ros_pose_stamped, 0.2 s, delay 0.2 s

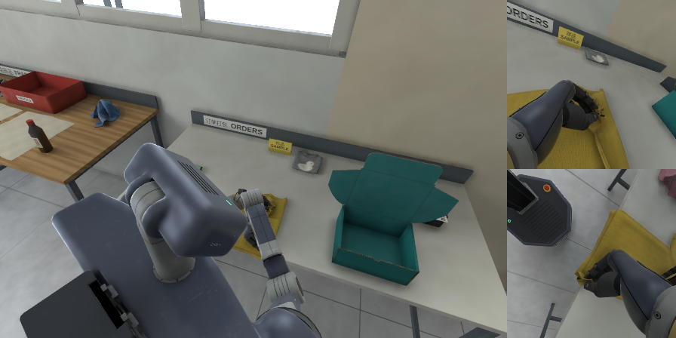R 402 74 31, 15 -70 -69, -14 68 -72, 0, tips 15 39 125, 22 52 126, 3 48 126, -12 47 122, -28 49 109. L 567 192 41, 45 -72 -53, -85 -53 1, 0, tips 15 -41 123, 21 -56 126, 4 -55 125, -13 -51 121, -27 -53 109. Base. Camera -56 -237 923, 58 48 -66, 67 -75 4
right_pose: {position: {x: 0.4019, y: 0.0742, z: 0.0314}, orientation: {x: -0.097, y: 0.915, z: -0.388, w: 0.042}}
right_gripper: {position: 0.0000}
right_thumb: {thumb_x: 0.0148, thumb_y: 0.0388, thumb_z: 0.1253}
right_index: {index_x: 0.0221, index_y: 0.0518, index_z: 0.1261}
right_middle: {middle_x: 0.0030, middle_y: 0.0485, middle_z: 0.1259}
right_ring: {ring_x: -0.0123, ring_y: 0.0470, ring_z: 0.1218}
right_little: {little_x: -0.0276, little_y: 0.0487, little_z: 0.1093}
left_pose: {position: {x: 0.5667, y: 0.1923, z: 0.0408}, orientation: {x: 0.766, y: -0.422, z: 0.423, w: 0.237}}
left_gripper: {position: 0.0000}
left_thumb: {thumb_x: 0.0149, thumb_y: -0.0411, thumb_z: 0.1234}
left_index: {index_x: 0.0211, index_y: -0.0562, index_z: 0.1257}
left_middle: {middle_x: 0.0042, middle_y: -0.0552, middle_z: 0.1247}
left_ring: {ring_x: -0.0128, ring_y: -0.0507, ring_z: 0.1213}
left_little: {little_x: -0.0272, little_y: -0.0529, little_z: 0.1093}
base: {forward: 0.0000, left: 0.0000, turn_left: 0.000}

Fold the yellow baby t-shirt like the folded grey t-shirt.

right_pose: {position: {x: 0.3993, y: 0.0795, z: 0.0340}, orientation: {x: -0.096, y: 0.914, z: -0.392, w: 0.043}}
right_gripper: {position: 0.0002}
right_thumb: {thumb_x: 0.0158, thumb_y: 0.0518, thumb_z: 0.1211}
right_index: {index_x: 0.0208, index_y: 0.0437, index_z: 0.1231}
right_middle: {middle_x: 0.0038, middle_y: 0.0443, middle_z: 0.1238}
right_ring: {ring_x: -0.0123, ring_y: 0.0475, ring_z: 0.1218}
right_little: {little_x: -0.0270, little_y: 0.0493, little_z: 0.1093}
left_pose: {position: {x: 0.5638, y: 0.1984, z: 0.0419}, orientation: {x: 0.766, y: -0.422, z: 0.423, w: 0.237}}
left_gripper: {position: 0.0001}
left_thumb: {thumb_x: 0.0159, thumb_y: -0.0459, thumb_z: 0.1220}
left_index: {index_x: 0.0207, index_y: -0.0515, index_z: 0.1242}
left_middle: {middle_x: 0.0043, middle_y: -0.0537, middle_z: 0.1240}
left_ring: {ring_x: -0.0128, ring_y: -0.0497, ring_z: 0.1213}
left_little: {little_x: -0.0271, little_y: -0.0520, little_z: 0.1093}
base: {forward: -0.0001, left: 0.0001, turn_left: 0.000}
